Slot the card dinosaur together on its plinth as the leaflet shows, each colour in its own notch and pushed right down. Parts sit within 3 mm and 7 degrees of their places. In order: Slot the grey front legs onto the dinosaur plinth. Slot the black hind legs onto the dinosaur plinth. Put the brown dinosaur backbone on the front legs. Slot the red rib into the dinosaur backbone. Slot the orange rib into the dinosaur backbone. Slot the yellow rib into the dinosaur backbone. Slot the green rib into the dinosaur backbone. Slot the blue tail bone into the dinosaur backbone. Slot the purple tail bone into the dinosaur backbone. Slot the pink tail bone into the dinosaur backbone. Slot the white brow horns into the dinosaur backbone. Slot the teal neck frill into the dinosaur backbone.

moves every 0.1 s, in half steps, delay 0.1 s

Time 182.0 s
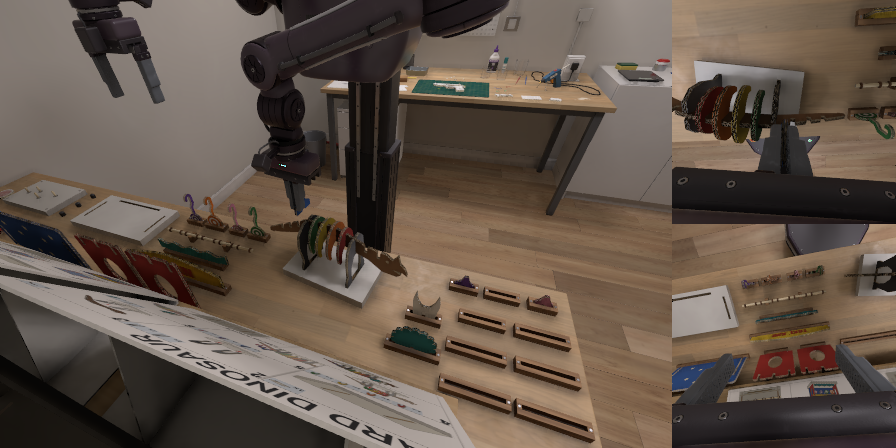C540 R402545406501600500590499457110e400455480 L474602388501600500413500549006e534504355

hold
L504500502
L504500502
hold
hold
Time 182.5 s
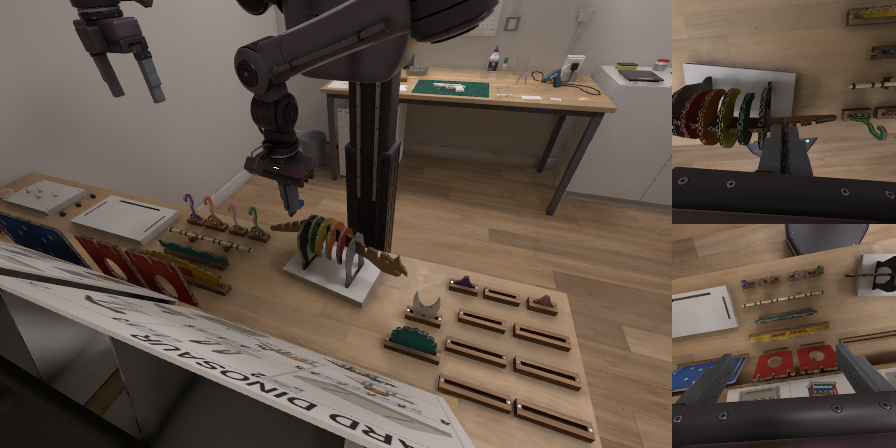C540 R402545406500600500590500457110e400455480 L472603388500600501413499550006e531505356

L504498500
L507498499
hold
hold
hold
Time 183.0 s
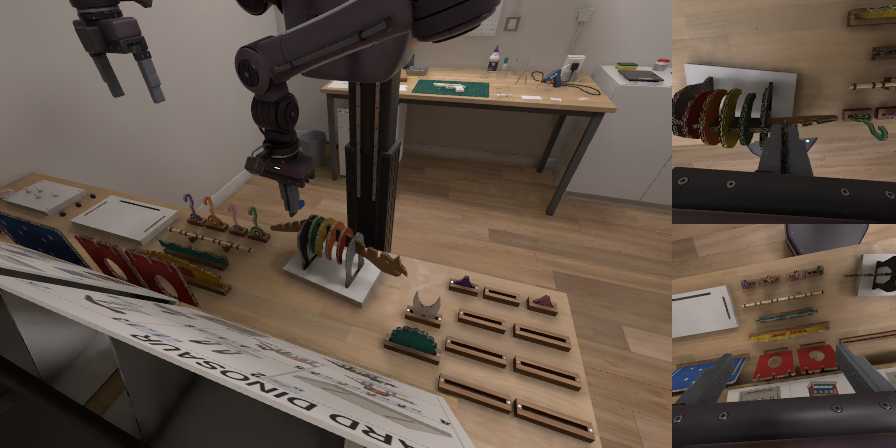C540 R402545406501600500590499457110e400455480 L472603388500600501413500549006e532505356

hold
L501516503
L501534503
L503538503
L504534502e489516506
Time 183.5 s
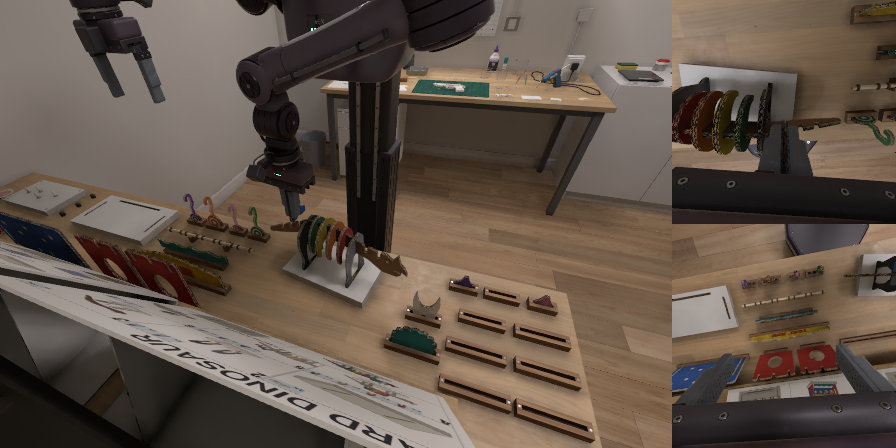C540 R402545406501600500590499457110e400455480 L472608388500600501413500550006e531508356

L503520499
L502504501
hold
hold
L502500501
L502504501
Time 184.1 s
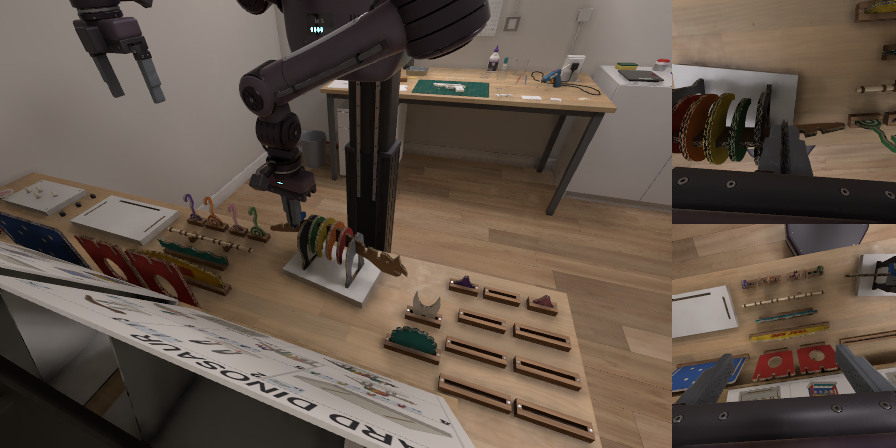C540 R402545406501600500590500457110e400454480 L472611388500600501413500549006e530510357

L504508502
L504510502
L504510500
L504508500
L504508500
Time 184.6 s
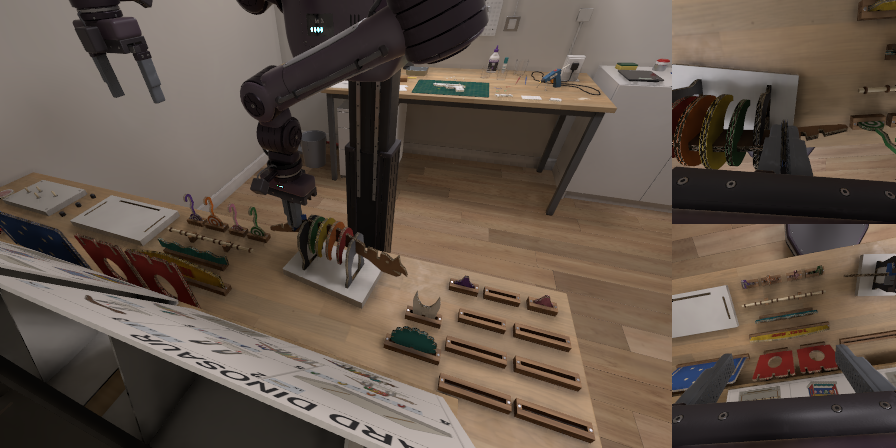C540 R402545406501600500590499457110e400454480 L472614388500600501413500550006e530511357

L504508502
L502508501
L502508501498500499500
L502510501
L501510503
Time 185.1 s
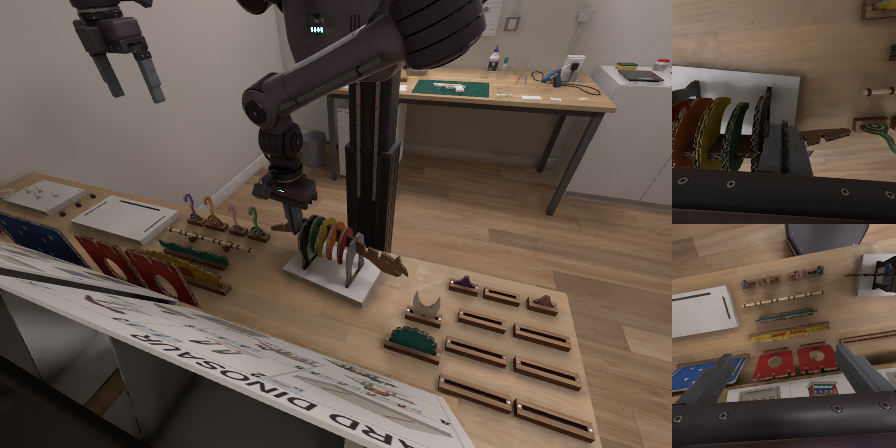C540 R402545406501600500590500457110e400454480 L472616388500600500413500549006e529512357

hold
hold
hold
L504500500500500500510
L503500499500500500509
L502498501
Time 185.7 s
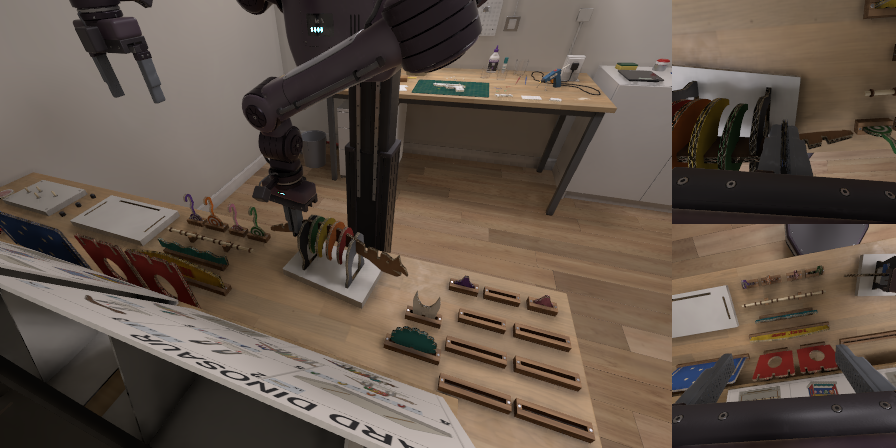C540 R402545406501600500590500457110e400454480 L472618388500600500413500549006e529513358

hold
L504484502
L504460502
L504434502
L504412500
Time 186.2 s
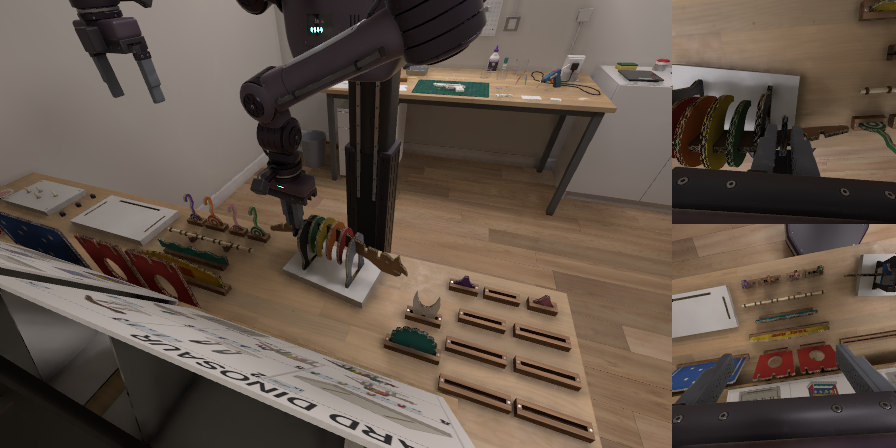C540 R402545406501600500590499457110e400454480 L472612388500600500413500549015e530511357

L528424495500494500514
L565464486500484500500e565476480
L584496481502474501500e578496481
L582506480502468501500e578506485
L576510484500464500500e569506490
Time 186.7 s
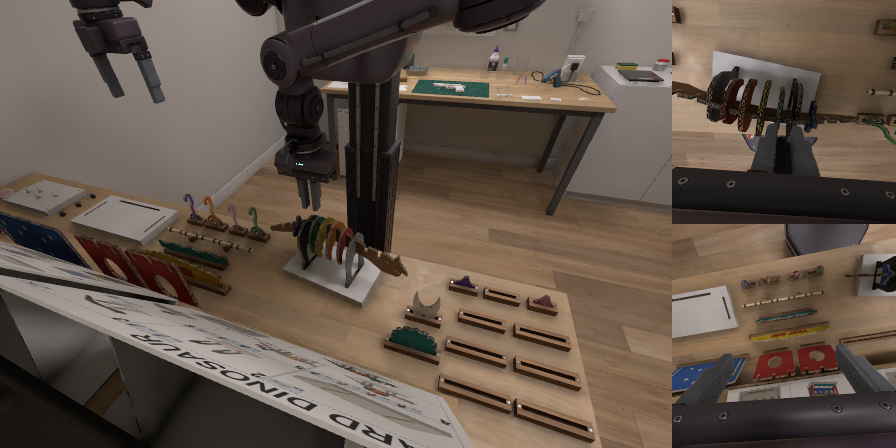C540 R402545406501600500590499457110e400455480 L485600385499600500407499536016e543503353

L573512487501464498500
L571512486501466498500
L572512485498466499500
L572512485498464499500
L572514485500464500500
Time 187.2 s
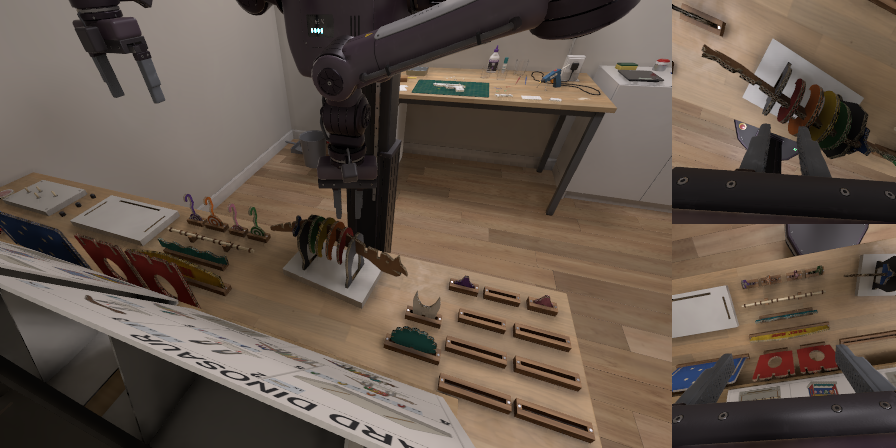C540 R402545406501600500590499457110e400455480 L505603380500600500400500503029e564505351

L572516485500466500500
L570516484500466500500e576504521
L570516484500464500500e576500526
L567516485500464500500e574504531
L569516486500466500500e573504537
